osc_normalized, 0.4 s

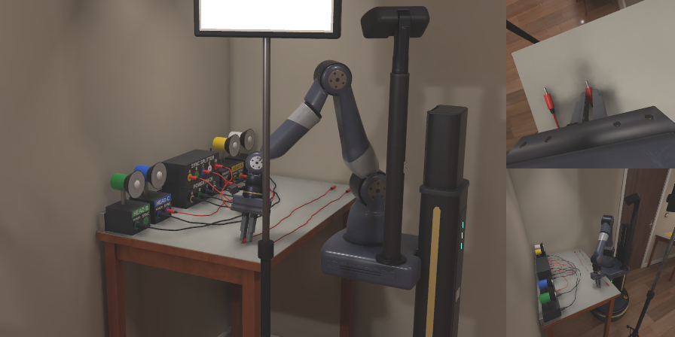R 342 297 815, 1 32 -95, 100 -3 0, 10. Base. Camera -654 2156 1563, 45 -86 -25, -89 -46 0

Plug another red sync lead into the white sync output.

[0.024, -0.029, 0.236, -0.003, 0.003, -0.097, 1.00, 0.000, 0.000, 0.000]
